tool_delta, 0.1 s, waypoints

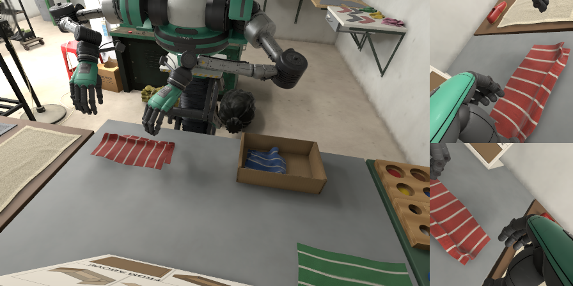R -375 436 687, 0 99 -10, 7 -10 -99, 60, tips 15 9 125, 21 85 125, 4 84 126, -13 85 122, -28 87 109. L -158 465 633, -5 100 -5, 69 7 72, 66, tips 15 -6 124, 21 -87 126, 4 -87 125, -13 -88 122, -27 -90 109. Base. Camera 1357, 3 65 76, 100 -5 0

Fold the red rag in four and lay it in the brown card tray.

R486497485m500500500l500501500 L505491501499501516499t500500500i500499501m500500501r500500500l500500500 B500499500
